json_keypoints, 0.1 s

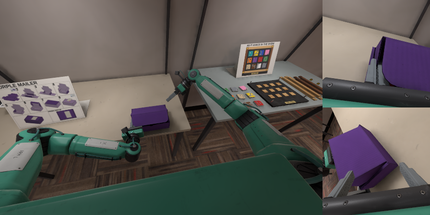R 636 -159 930, -11 73 -68, 76 -38 -53, 102. L 523 96 881, 98 3 -20, 4 -100 5, 2. Base. Camera 131 -14 1449, 63 -11 -77, -17 -99 0
{"right": {"points": [649.0, -246.4, 1011.1, 589.6, -135.7, 962.4, 682.5, -181.9, 897.7]}, "left": {"points": [405.2, 93.1, 904.2, 523.3, 85.3, 881.2, 522.5, 107.4, 880.1]}, "base": [0.0, 0.0, 0.000]}

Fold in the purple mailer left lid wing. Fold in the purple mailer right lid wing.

{"right": {"points": [675.1, -228.9, 992.6, 601.6, -121.1, 959.1, 694.0, -150.7, 884.6]}, "left": {"points": [406.1, 93.4, 904.1, 523.9, 86.3, 880.1, 523.2, 106.3, 879.1]}, "base": [0.0, -0.1, 0.000]}
